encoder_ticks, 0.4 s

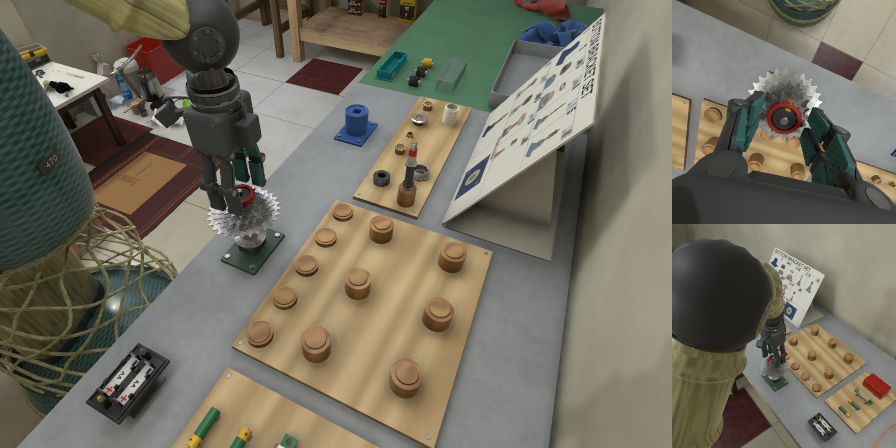R joints 159 10 22 116 -22 -50 46, 621 -101 138, -1 0 -100, 23 97 0, 58. Torso joints 469. Camera 837 -535 546, -10 68 -73, 99 14 -1
3853,2161,2302,3366,1798,1480,2571,58,469

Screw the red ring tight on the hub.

3794,2278,2412,3367,1628,1412,2157,58,468
